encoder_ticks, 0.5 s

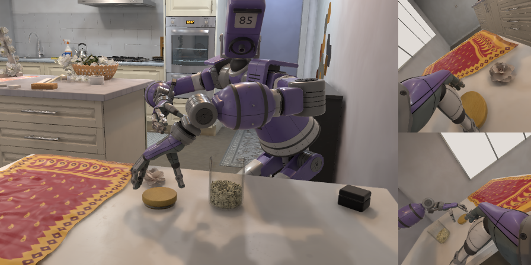R joints 107 42 -80 125 -125 24 -82, 439 113 145, -34 87 -36, 93 36 0, 96, tips 15 -10 124, 21 103 125, 4 104 125, -13 104 121. L joints -45 108 78 87 104 -49 -19, 590 378 54, 0 0 -100, -88 48 0, 96, tips 15 9 124, 21 -102 125, 4 -103 125, -13 -103 121. Torso joints 246. Camera 858 1168 405, -42 -87 -25, -90 43 2
3260,2522,1141,3466,623,2318,1119,96,15,-10,124,21,103,125,4,104,125,-13,104,121,1531,3274,2932,3033,3229,1487,1829,96,15,9,124,21,-102,125,4,-103,125,-13,-103,121,246

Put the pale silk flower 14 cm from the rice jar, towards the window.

3260,2522,1141,3466,623,2318,1119,96,15,-10,123,21,103,125,4,104,125,-13,104,121,1617,3290,2902,3215,3099,1465,2084,96,15,9,124,21,-101,126,4,-103,125,-13,-103,121,246
